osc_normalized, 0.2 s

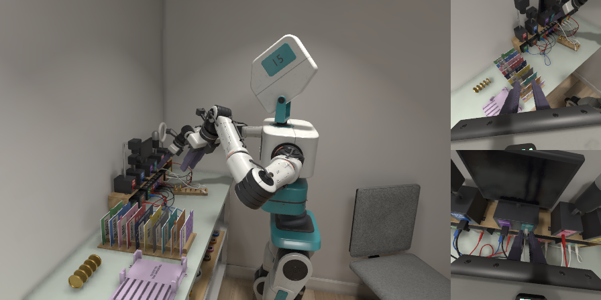R 688 -308 162, 61 -3 -80, -4 -100 0, 16. L 408 212 370, 47 -33 -82, -57 -82 0, 30. Base. Camera 162 1278 767, 10 -95 -29, -99 -12 5

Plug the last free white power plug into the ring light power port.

[-0.096, 0.000, 0.088, 0.001, 0.023, 0.049, 0.62, 0.000, 0.000, 0.000, 0.000, 0.000, 0.000, 0.53, 0.000, 0.000, 0.000]
